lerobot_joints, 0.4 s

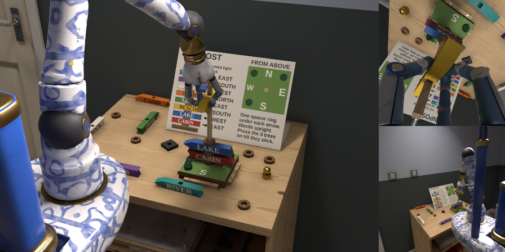R joints -12 14 -46 119 23 39 -137, 444 -195 1023, 24 -7 -97, 2 100 -6, 15, tips 0 -23 146, 6 11 142, -5 11 142. Torso joints 558. Base. Camera -708 -616 1666, 80 32 -51, 37 -93 -2
{"j1.pos": -12.0, "j2.pos": 14.2, "j3.pos": -45.8, "j4.pos": 119.0, "j5.pos": 22.6, "j6.pos": 39.1, "j7.pos": -137.3, "grip.pos": 11, "thumb_x.pos": 0.0, "thumb_y.pos": -23.1, "thumb_z.pos": 146.5, "index_x.pos": 5.6, "index_y.pos": 10.7, "index_z.pos": 141.8, "middle_x.pos": -5.2, "middle_y.pos": 10.7, "middle_z.pos": 141.5, "t1.pos": 558.5, "forward.pos": 0.0, "left.pos": 0.0, "turn_left.pos": 0.0}

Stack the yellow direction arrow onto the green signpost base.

{"j1.pos": 0.5, "j2.pos": 23.9, "j3.pos": -32.6, "j4.pos": 124.5, "j5.pos": 39.2, "j6.pos": 25.7, "j7.pos": -153.0, "grip.pos": 1, "thumb_x.pos": 0.0, "thumb_y.pos": 4.1, "thumb_z.pos": 131.9, "index_x.pos": -10.2, "index_y.pos": -5.7, "index_z.pos": 127.8, "middle_x.pos": 9.5, "middle_y.pos": -5.7, "middle_z.pos": 127.7, "t1.pos": 558.5, "forward.pos": -0.1, "left.pos": 0.0, "turn_left.pos": 0.0}
